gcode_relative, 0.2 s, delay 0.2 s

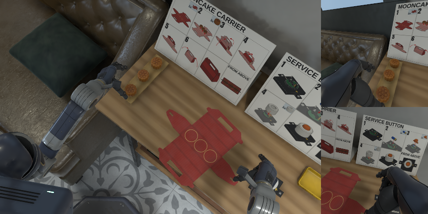R 591 -219 148, 2 42 -91, 100 -5 0, 72, tips 15 -12 123, 15 106 124, 6 44 75, -10 40 66, -21 39 60. L 510 320 100, 43 -28 -86, -62 -78 -6, 96, tips 15 12 123, 24 -105 124, 6 -106 125, -10 -40 66, -21 -39 60. Base. Camera 202 -188 1291, 26 26 -93, 73 -69 1

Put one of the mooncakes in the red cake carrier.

T1 G91 G1 X0.0 Y0.0 Z0.0 A0.0 B0.0 C0.0 S71.4
T2 G91 G1 X0.1 Y-0.4 Z-0.5 A-0.1 B-0.2 C0.0 S96.0
